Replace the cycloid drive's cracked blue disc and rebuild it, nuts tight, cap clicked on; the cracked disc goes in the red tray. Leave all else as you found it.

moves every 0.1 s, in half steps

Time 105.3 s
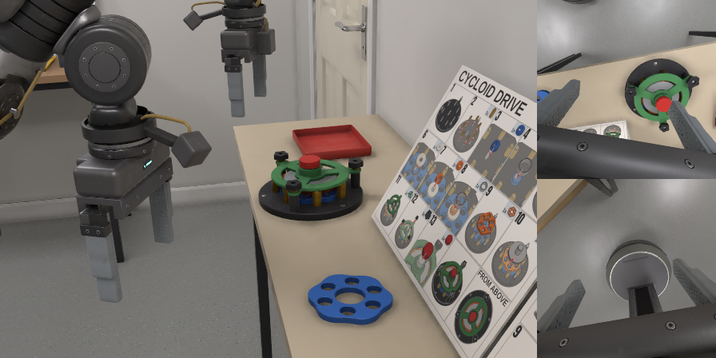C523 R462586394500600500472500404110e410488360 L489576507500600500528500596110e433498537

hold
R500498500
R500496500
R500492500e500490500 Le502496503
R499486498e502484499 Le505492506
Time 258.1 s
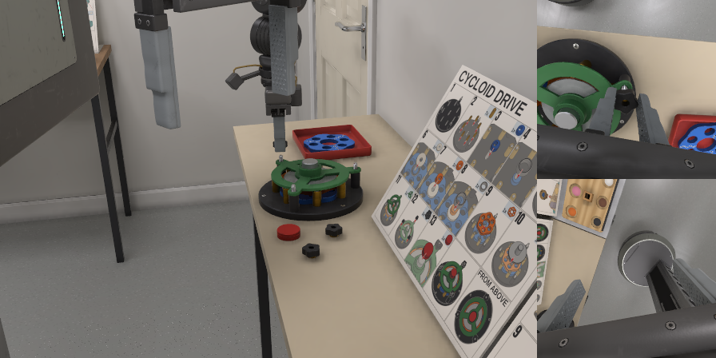C523 R490538375500600500426500432110e456445326 L501611548500600500497500600026e462515586

L499508498499424498500
L499500498500446500500
L500498500500480500500
hold
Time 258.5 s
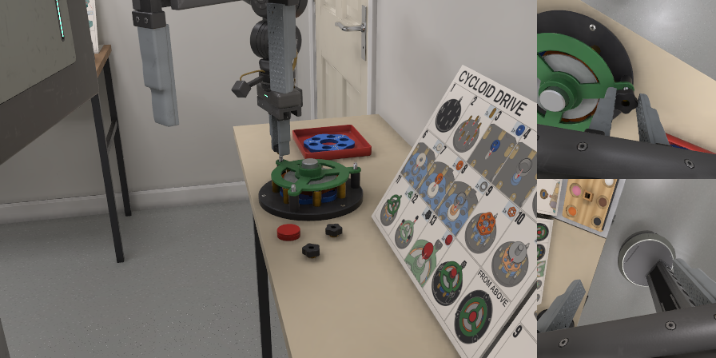C523 R490538375500600500426500432110e456445326 L501612547500600500462500592026e462516586

hold
L499506498500484500500
L499514498500470500500
L500516500500474500500
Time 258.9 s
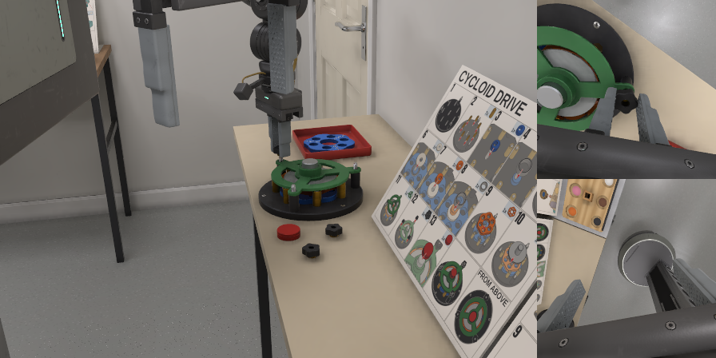C523 R490538375500600500426500432110e456445326 L500613547500600500452500588026e462517586

L500512500500494500500
L500506500500542500500
L502502499499588498500
L502502499499610498500e506492498
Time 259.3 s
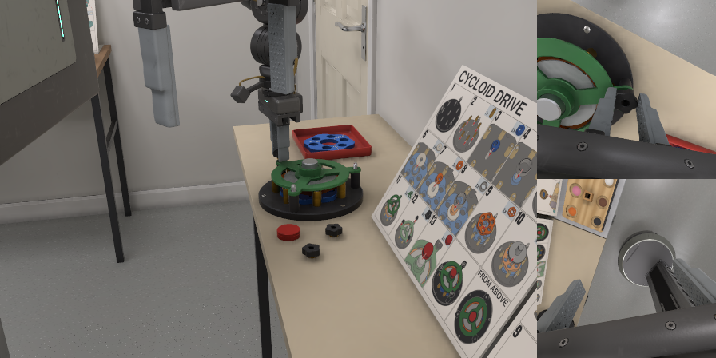C523 R490538375500600500426500432110e456445326 L500614547500600500466500594026e463517585

L502502499499616498500
L502502499500616500500
L502502499500616500500
L500502497499614498500
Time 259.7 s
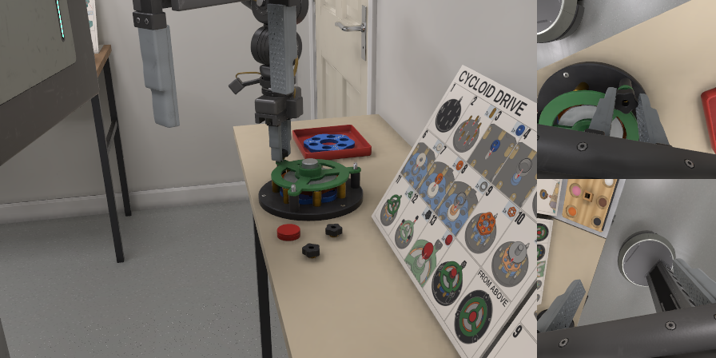C523 R490538375500600500426500432110e456445326 L501614547500600500556500583026e463516585

L500502497500616500500
L500502497500616500500
L500502497500616500500e504494499
L500502497500614500500
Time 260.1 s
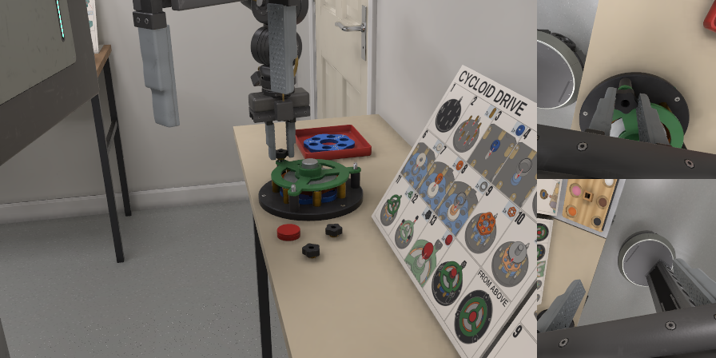C523 R490538375500600500426500432110e456445326 L501614547500600500599500514026e464516585

L500502497500616500500
L499502498500614500500
L499502498500614500500
L499502498500614500500e506494498
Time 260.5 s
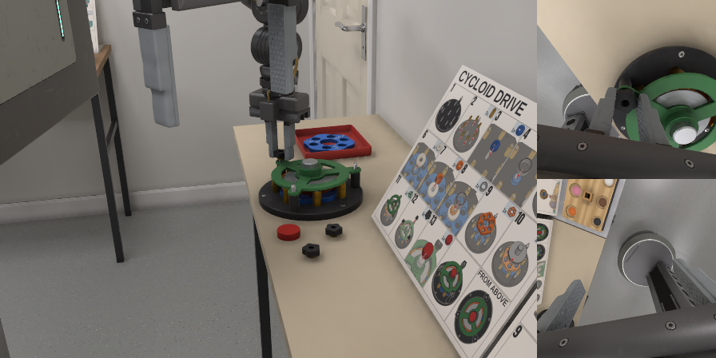C523 R490538375500600500426500432110e456445326 L501615547500600500577500436026e464516585

L499502498500618500500
L499502498500616500500
L499502498500616500500
L500502500500614500500
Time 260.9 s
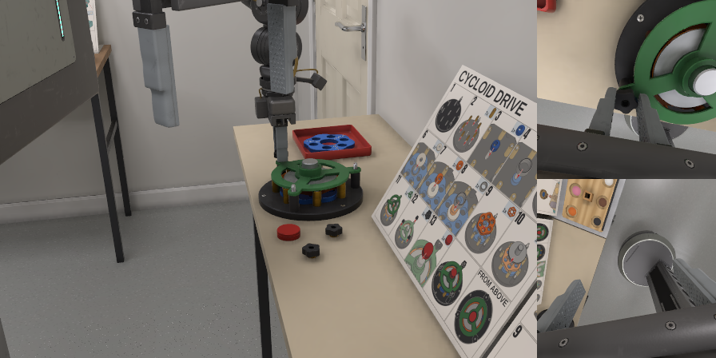C523 R490538375500600500426500432110e456445326 L501615547500600500502500400026e464515585

L500502500500614500500
L500502500500614500500
L500502500500614500500
L500502500500614500500
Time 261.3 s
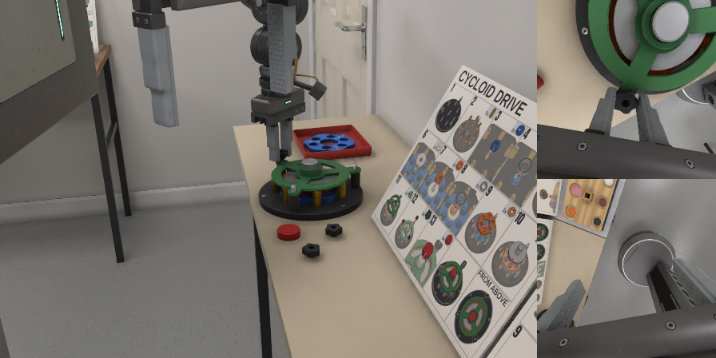C523 R490538375500600500426500432110e456445326 L500615547500600500428500430026e464515585

L501502502500616500500
L501502502499616498500
L501502502499616498500e500498500
L501502502502614499500
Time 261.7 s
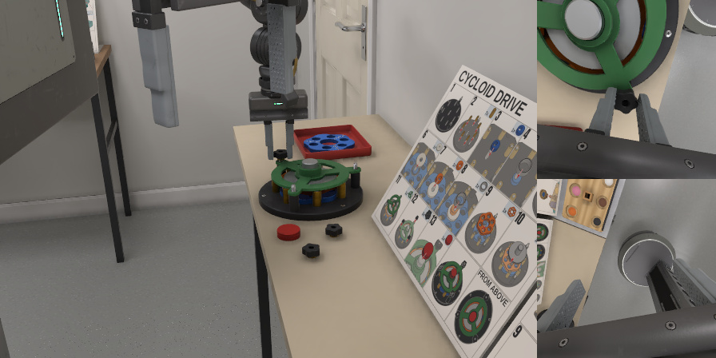C523 R490538375500600500426500432110e456445326 L500615547500600500400500508026e464515585

L503502500499606498500
L502502499499570498500
L502502499
hold
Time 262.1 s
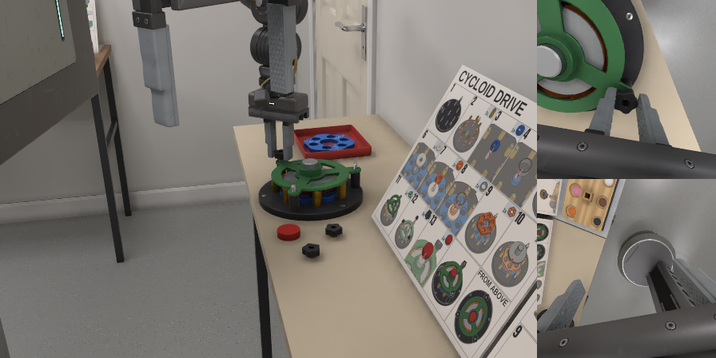C523 R490538375500600500426500432110e456445326 L500615547500600500417500555026e464515585

hold
L502502499500500500510
hold
hold
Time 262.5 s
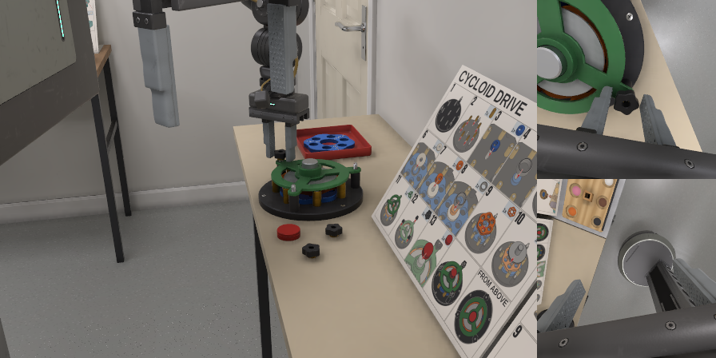C523 R490538375500600500426500432110e456445326 L501615547499600500417500556036e464515585

hold
L500498500502474499500
L500498500502430499500e501496502
L499500498500396500500
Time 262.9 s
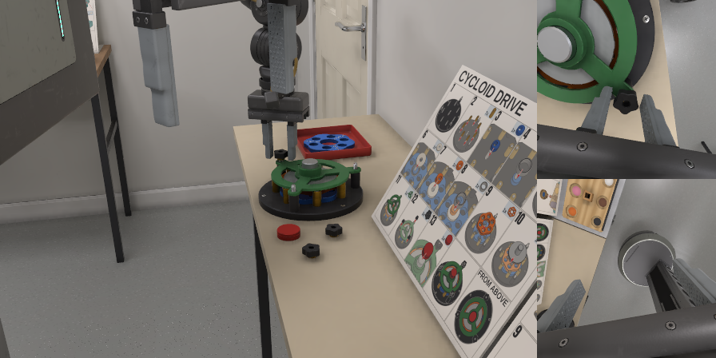C523 R490538375500600500426500432110e456445326 L501615547500600501407500536036e464515585

L499500498499386498500
L499500498500386500500
L500500500500384500500e501498502
L502500499500386500500
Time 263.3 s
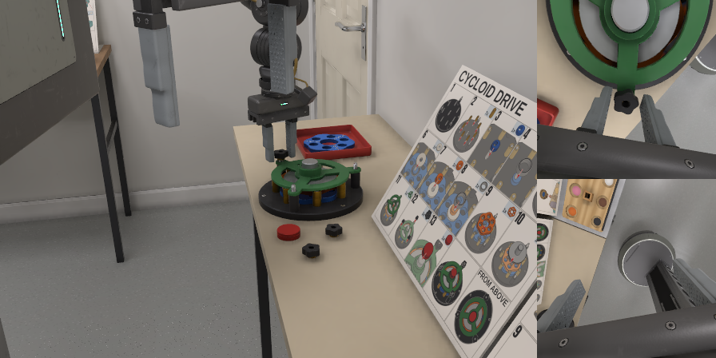C523 R490538375500600500426500432110e456445326 L500615547500600500411500455036e464516585

L502498499500386500500
L500498500500386500500
L500500500500386500500
L500500500500384500500e503498500
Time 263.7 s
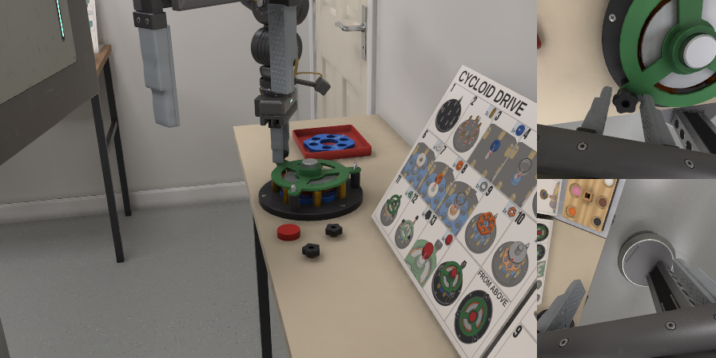C523 R490538375500600500426500432110e456445326 L501615547500600500484500401036e464517585

L500500500500386500500
L502498499500386500500
L500500500500384500500
L500500500500384500500
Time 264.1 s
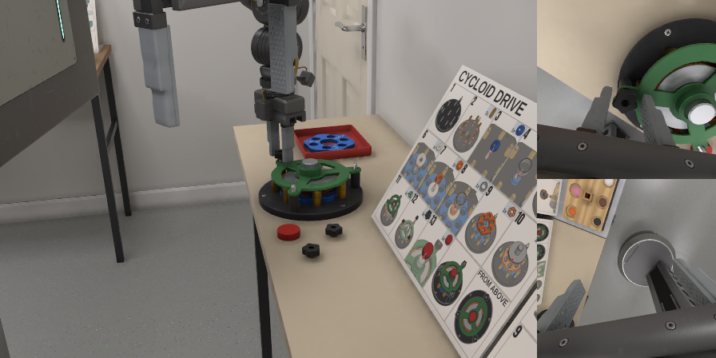C523 R490538375500600500426500432110e456446326 L501615547500600500563500422036e463517585

L500500500500386500500e500500500
L501500502500386500500
L501500502500386500500
L500500500500386500500
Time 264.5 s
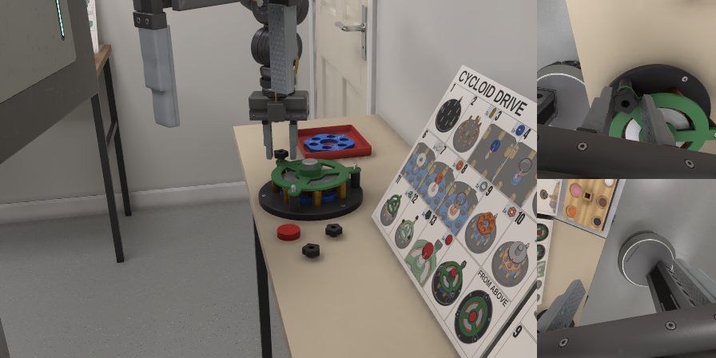C523 R490538375500600500426500432110e456445326 L501615547500600500600500494036e463517585

L500498500500384500500e503496500
L498498501501386502500
L500498500500386500500
L497500500500384500500
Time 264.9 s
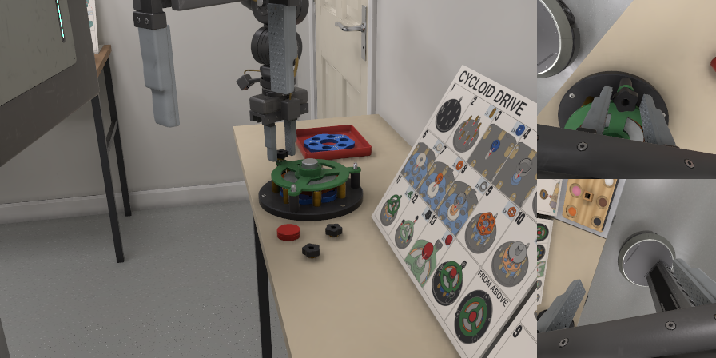C523 R490538375500600500426500432110e456446326 L501615547500600500578500563036e463517585

L498500501500384500500
L500500500500410500500
L502500499500454500500
hold
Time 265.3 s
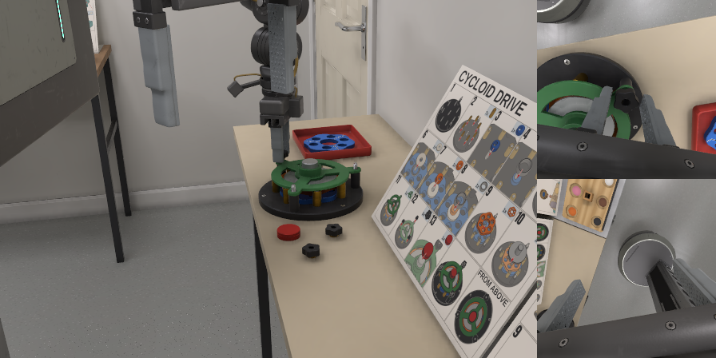C523 R490538375500600500426500432110e456446326 L501615547500600500527500596036e463518585

hold
L500500500500502500464
hold
hold
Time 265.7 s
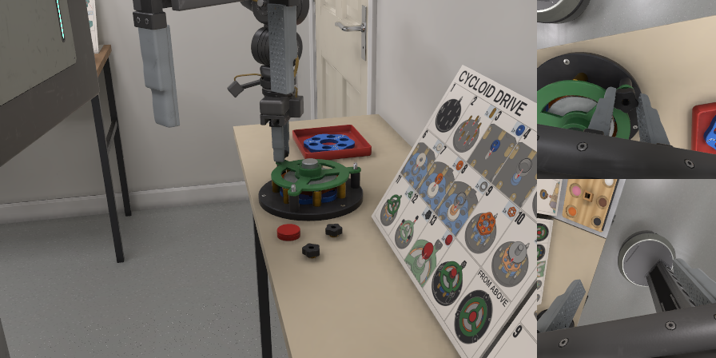C523 R490538375500600500426500432110e456446326 L501615547500600501527499596027e463518585

L499498498
hold
hold
L499498498500522500500
L499498498500564500500e498496501
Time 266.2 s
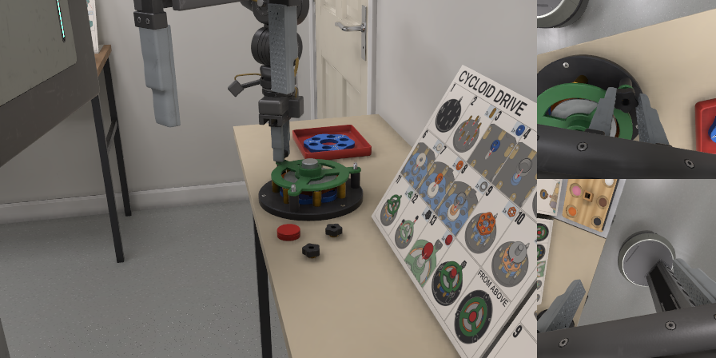C523 R490538375500600500426500432110e456446326 L501615547500600500538499592026e463518585

L499500498498594501500
L499500498498606501500
L499500498500608500500e503492500
L499498498500608500500
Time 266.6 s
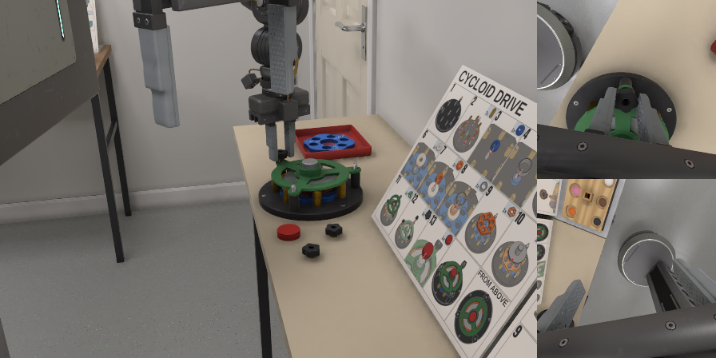C523 R490538375500600500426500432110e456445326 L501615547501600500592499540026e463517585

L499498498500606500500
L500498500500604500500
L500498500501606502500
L500500500500606500500
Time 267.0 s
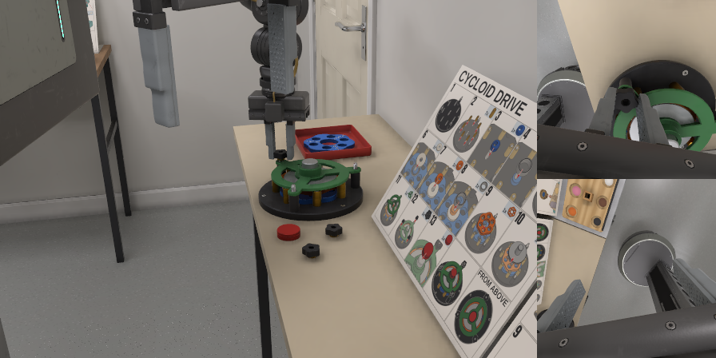C523 R490538375500600500426500432110e456446326 L501615547500600500597500475026e463517585

L500500500500606500500e506492498
L500500500501608502500
L500500500500608500500
L500498500500606500500
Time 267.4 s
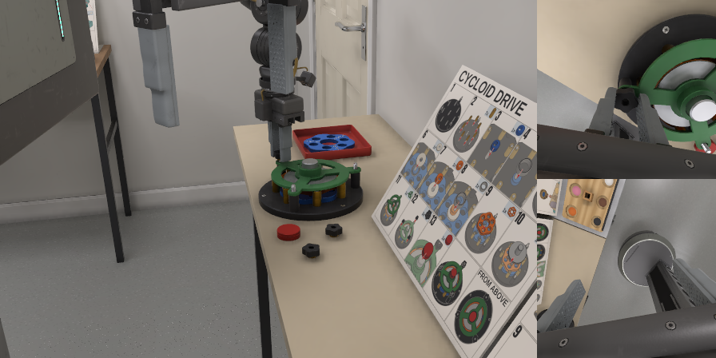C523 R490538375500600500426500432110e456445326 L501615547500600499543500410026e463516585

L501498502502604499500
L501498502502606499500
L501498502502606499500
L503498500502606499500e504494499
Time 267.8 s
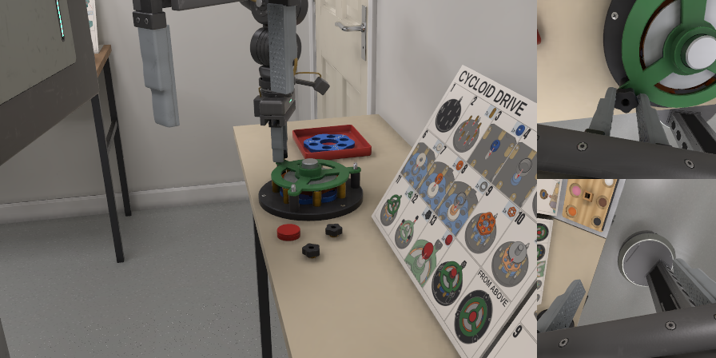C523 R490538375500600500426500432110e456445326 L500615547500600500468500405026e463517585

L503500500502608499500
L503500500500608500500
L502498499500606500500
L502498499500606497500
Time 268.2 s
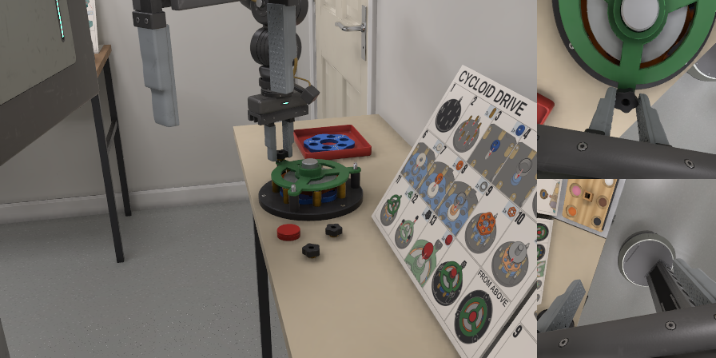C523 R490538375500600500426500432110e456446326 L500615547500600500411500455026e464516585

L502498499499606498500e502496499
L502498499500608500500
L502498499499606498500
L502498499499604498500
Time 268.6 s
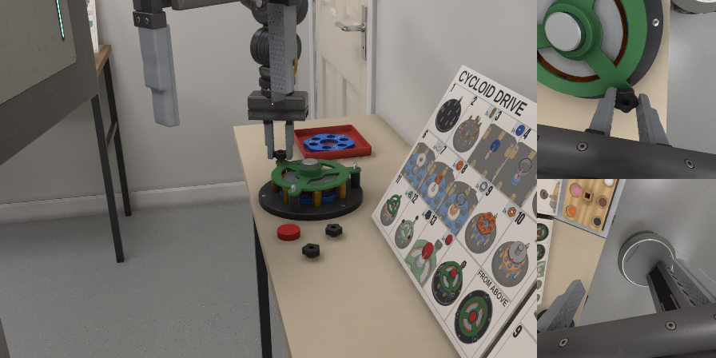C523 R490538375500600500426500432110e456445326 L500615547500600500405500530026e464516585

L500498497500582500500e501494502
L500498497500542500500
L500498497499512498500
hold
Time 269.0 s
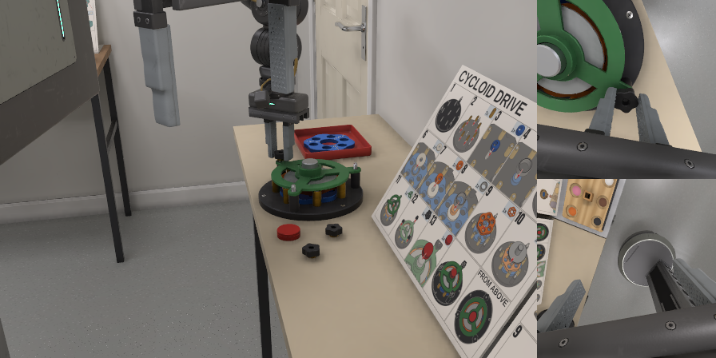C523 R490538375500600500426500432110e456445326 L500615548500600500417500556026e464515585

hold
L500498497500500500510
hold
hold
hold
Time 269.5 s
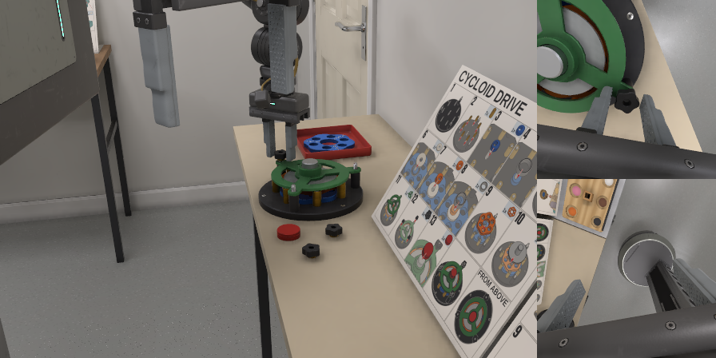C523 R490538375500600500426500432110e456445326 L501615547500600500417500556036e464515585

L498502501499474498500
L500502500499430498500
L499500498500398500500
L499498498500386500500
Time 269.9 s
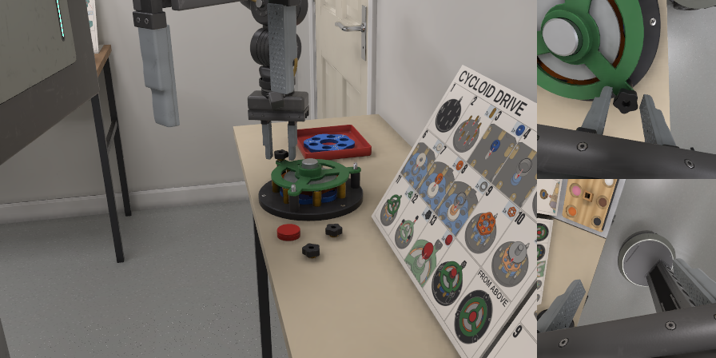C523 R490538375500600500426500432110e456445326 L501615547500600500401500517036e464516585

L499500498500384500500e503498500
L500500500500386500500
L502498499500386500500
L500500500500384500500
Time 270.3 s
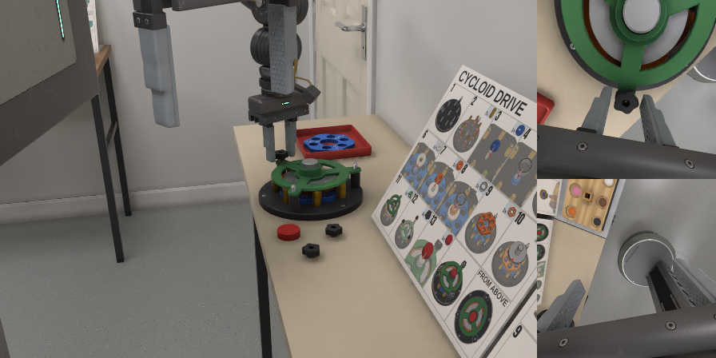C523 R490538375500600500426500432110e456445326 L501615547500600500416500446036e464516585

L500500500500386500500
L502500499500386500500e503498500
L502500499500386500500
L502498499500384500500
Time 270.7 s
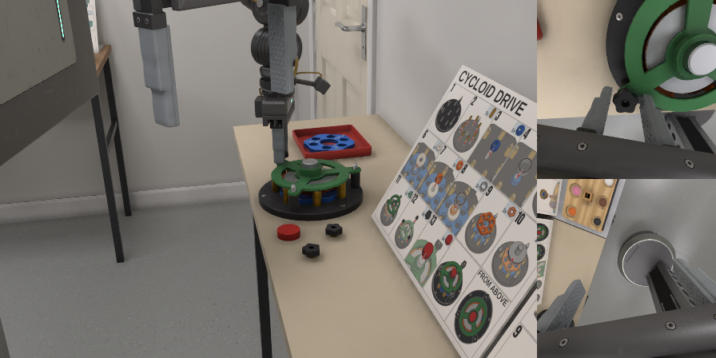C523 R490538375500600500426500432110e456446326 L501615547500600500494500400036e464516585

L500500500500384500500
L500500500500384500500
L500500500500384500500e503496500
L500500500500386500500
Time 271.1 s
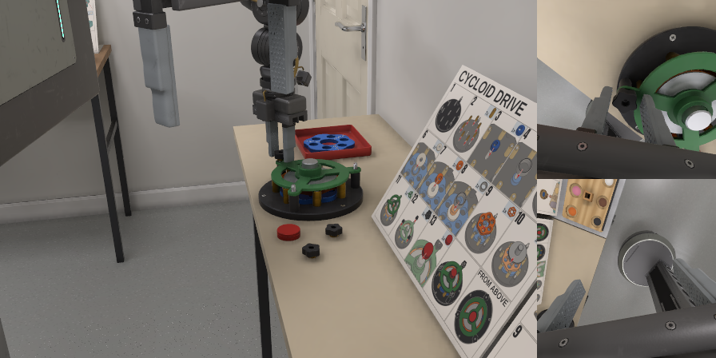C523 R490538375500600500426500432110e456446326 L501615547500600500570500429036e464517585

L500498500500386500500
L498500501500386500500
L501500502500386500500
L501500502500384500500
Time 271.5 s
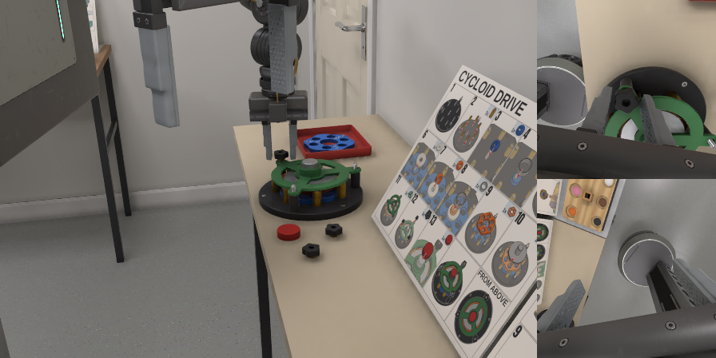C523 R490538375500600500426500432110e456446326 L501615547500600500600500504036e463517585

L500500500500384500500e500500500
L497500500500384500500
L500500500500386500500
L498500501500386500500
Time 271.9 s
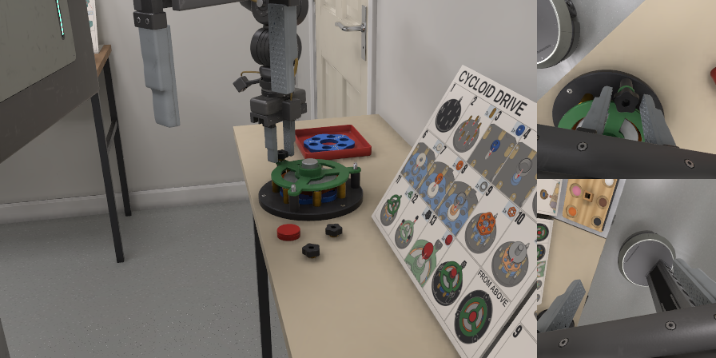C523 R490538375500600500426500432110e456445326 L501615547500600500563500578036e463518585

L500498500500410500500e504496499
L500500500498454501500
hold
L497500500500500500500
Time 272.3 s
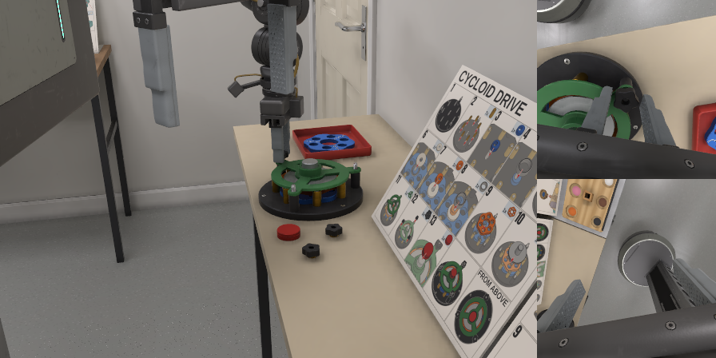C523 R490538375500600500426500432110e456446326 L501615547500600500527500596036e463517585

L497500500500500500464
hold
hold
hold
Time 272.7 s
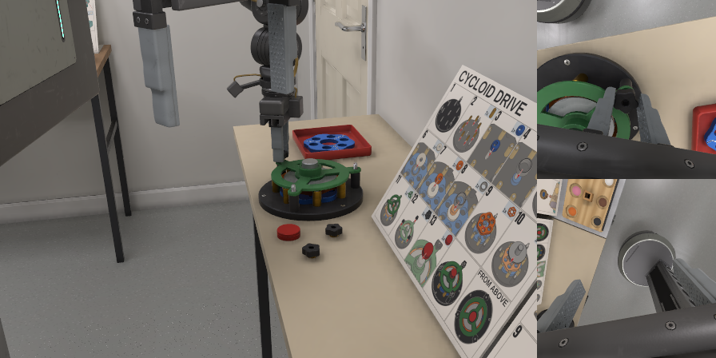C523 R490538375500600500426500432110e456446326 L501615547500600500527500596028e463517585

hold
hold
L500500497500526500500
L500500497500570500500
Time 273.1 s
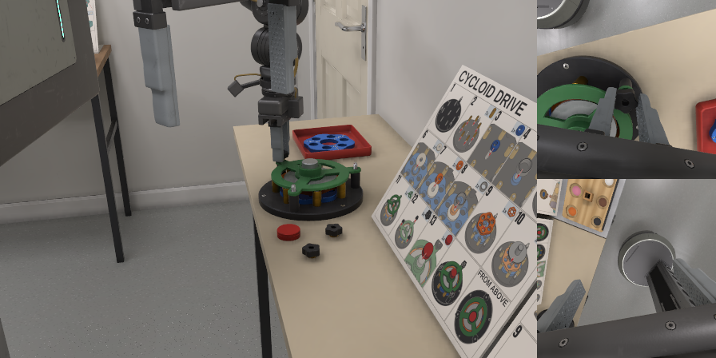C523 R490538375500600500426500432110e456446326 L501615547500600500539500592026e463517585

L500500497500602500500
L500500497500614500500
L500500497500616500500
L500500497500616500500e504494499
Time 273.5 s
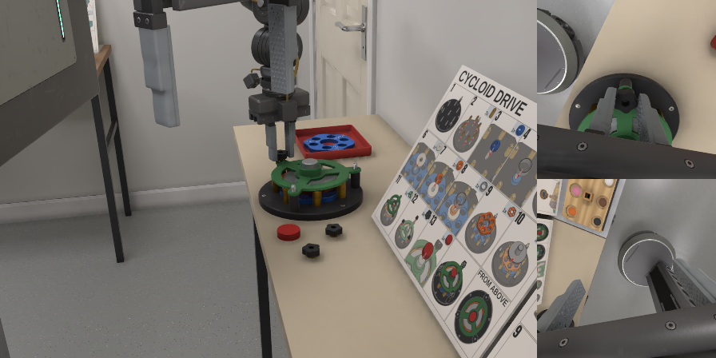C523 R490538375500600500426500432110e456446326 L501615547500600500594500534026e463518585

L500500497500616500500
L499500498500614500500
L499500498500614500500
L499500498500614500500e503492500
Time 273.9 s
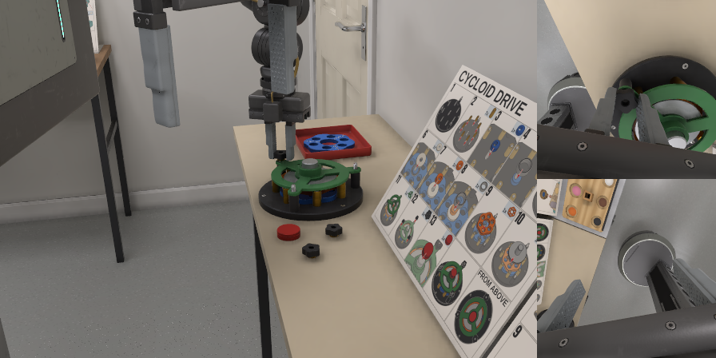C523 R490538375500600500426500432110e456446326 L501615547500600500588500453026e463517585

L499500498500614500500
L499500498500616500500
L500500500500616500500
L500500500500616500500
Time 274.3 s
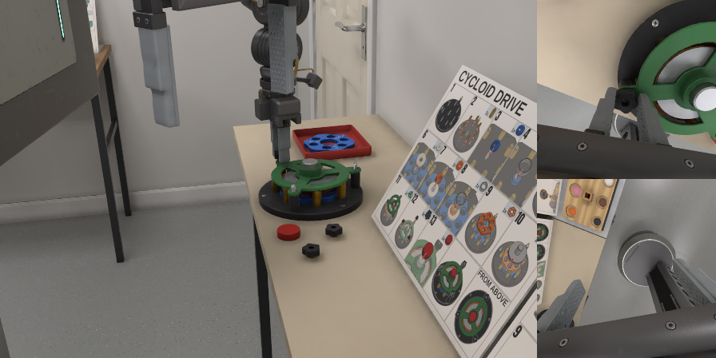C523 R490538375500600500426500432110e456446326 L501615547500600500534500406026e464516585

L500500500500614500500
L500500500500616500500e501492502
L500500500500616500500
L500500500500616500500
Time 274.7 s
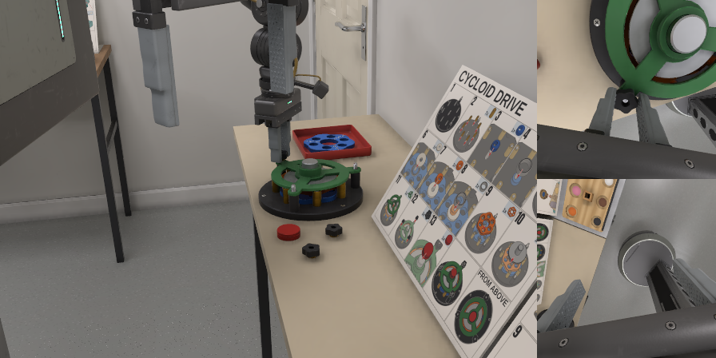C523 R490538375500600500426500432110e456446326 L500615547500600500444500417026e464516585

L500500500500616500500
L500500500500616500500
L500500500500614500500e501492502
L500500500500614500500
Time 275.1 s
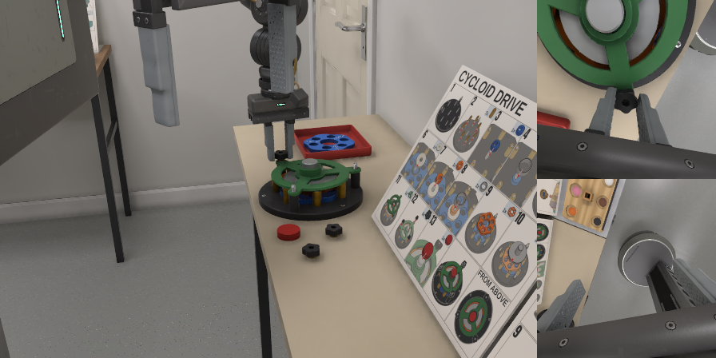C523 R490538375500600500426500432110e456445326 L500615547500600500401500486026e464515585

L502500499500616500500
L502500499500614500500
L502500499500590500500
L502500499500546500500
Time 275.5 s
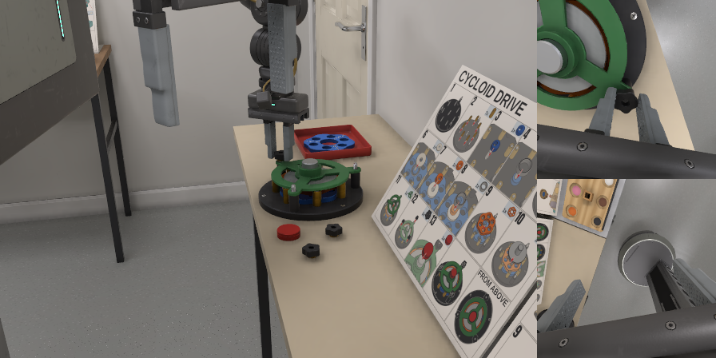C523 R490538375500600500426500432110e456445326 L500615547500600500416500554026e464515585

hold
hold
hold
L502500499500498500510
hold
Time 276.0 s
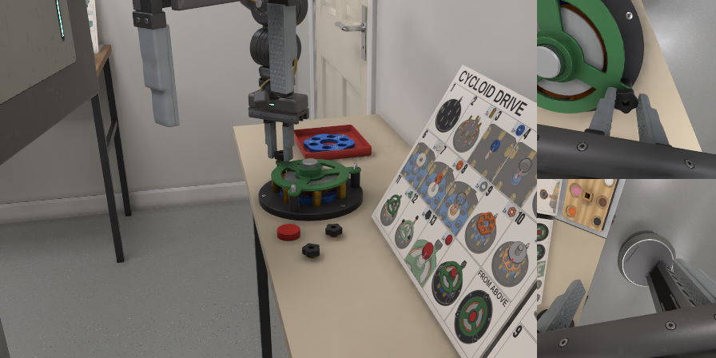C523 R490538375500600500426500432110e456445326 L500615547500600500417500556027e464515585

hold
hold
L499498498500474500500
L499498498500430500500
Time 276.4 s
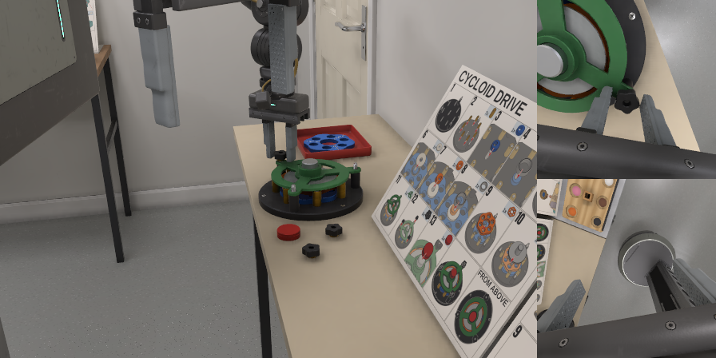C523 R490538375500600500426500432110e456445326 L501615547500600500413500550036e464515585

Re500500500 L500500500500398500500e500498500
L498500501500388500500
L499500498500386500500
L499500498500384500500
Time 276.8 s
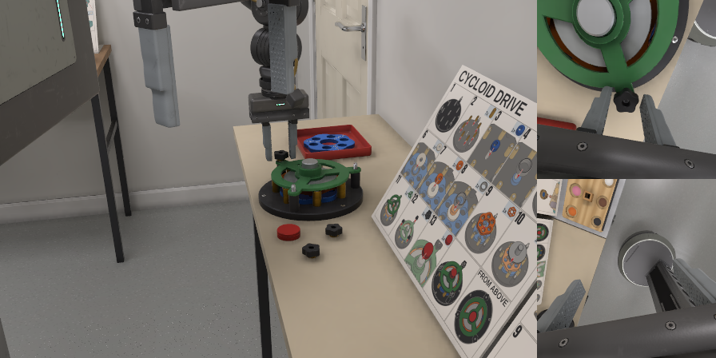C523 R490538375500600500426500432110e456445326 L501615547500600500403500475036e464516585

L500500500500384500500e503498500
L500500500500384500500
L502500499500384500500
L502500499500386500500
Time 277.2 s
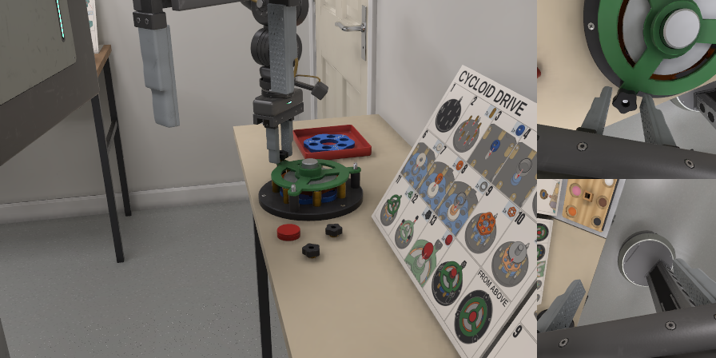C523 R490538375500600500426500432110e456446326 L501615547500600500454500411036e464516585

L500500500500384500500
L500498500500384500500e498500501
L500500500500384500500
L502500499502386499500
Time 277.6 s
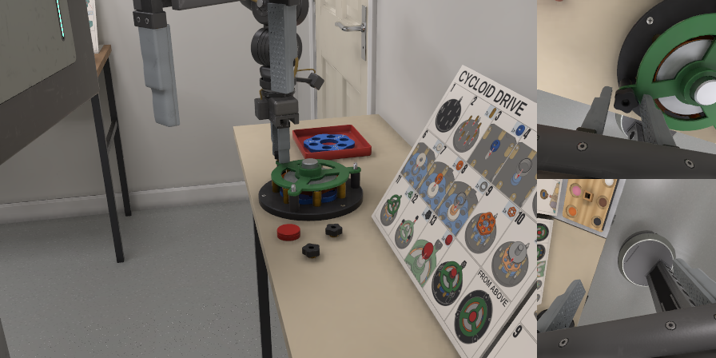C523 R490538375500600500426500432110e456445326 L501615547500600500536500407036e464517585

L500500500500386500500
L500498500500386500500e503496500
L501500502500384500500
L503500500500384500500
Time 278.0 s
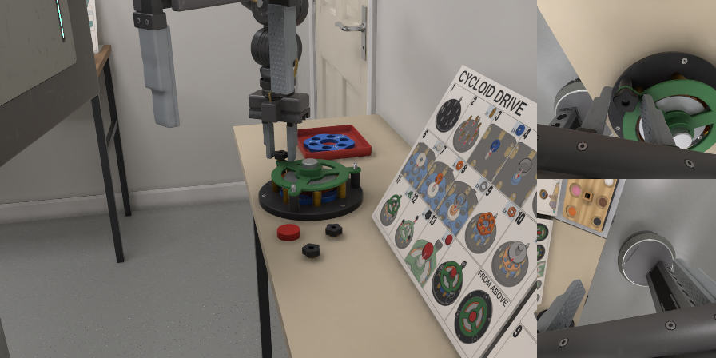C523 R490538375500600500426500432110e456446326 L501615547500600500593500464036e464517585

L498500501500384500500
L498500501500386500500
L500500500500386500500
L498500501500386500500e500500500
